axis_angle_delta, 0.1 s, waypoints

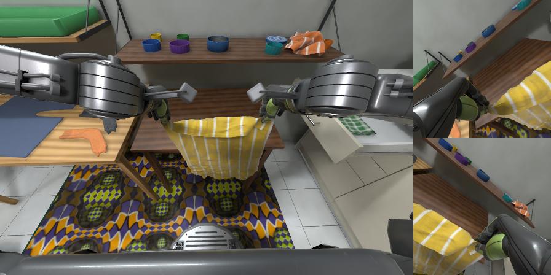R 411 -180 1051, 20 -1 -98, 98 -6 20, 0, tips 14 36 125, 22 49 125, 4 51 126, -13 48 122, -27 49 110. L 411 116 1050, 19 0 -98, -98 -5 -19, 0, tips 13 -39 125, 22 -49 125, 4 -50 125, -13 -47 122, -27 -49 109. Base. Head -1 50. Camera 99 -2 1327, 64 -1 -77, -2 -100 0

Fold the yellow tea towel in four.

right position: 0.2 0.0 -1.2; rotation: 0.00 -0.19 0.98 0.8; thumb: 0.5 3.5 -1.7; index: -0.4 -2.0 -1.0; middle: 0.1 -1.1 -0.7; ring: 0.0 -0.1 0.0; little: 0.0 0.0 0.0
left position: 0.2 0.0 -1.0; rotation: -0.08 -0.30 -0.95 0.7; thumb: 0.6 -3.6 -1.8; index: -0.3 1.9 -0.9; middle: 0.0 0.8 -0.4; ring: 0.0 0.0 0.0; little: 0.0 -0.1 0.0
base: 0.1 0.0 0.0
head: 0.0 -0.4
